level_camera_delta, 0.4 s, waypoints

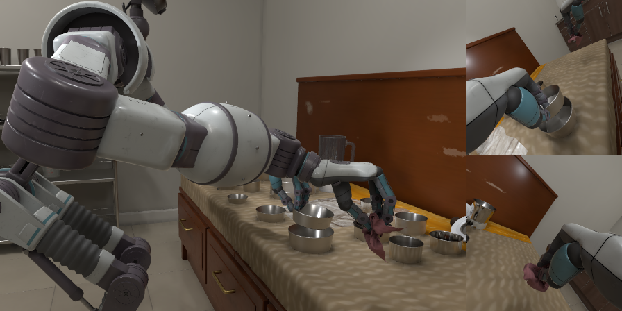R 300 256 792, 49 86 -11, 84 -51 -18, 0, tips 19 39 152, 29 57 153, 6 58 153. L 187 334 1163, 28 94 -18, -80 33 51, 0, tips 22 -47 152, 30 -66 154, 7 -67 154. Base. Camera 1012, 0 16 99, 100 -1 0

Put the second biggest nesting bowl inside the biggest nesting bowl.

R500500500t506525491i499485493m501493496 L498538501511500517500t502478491i499515493m500509495 B500500500
